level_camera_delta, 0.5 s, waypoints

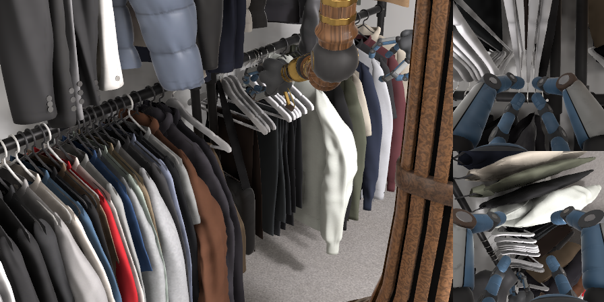R 536 614 1906, -56 65 52, -36 38 -85, 109, tips 0 -64 179, 64 0 179, 0 64 179, -64 0 179. L 57 629 1824, -60 41 69, -35 65 -68, 25, tips 0 22 179, 23 0 178, 0 -22 178, -22 0 179. Camera 1636, -2 43 90, 100 5 0

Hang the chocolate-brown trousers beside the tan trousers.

R500500501500500500501t500500500i500500500m500500500r500500500 L442541565500504500501t500501499i500500500m500500500r500500500
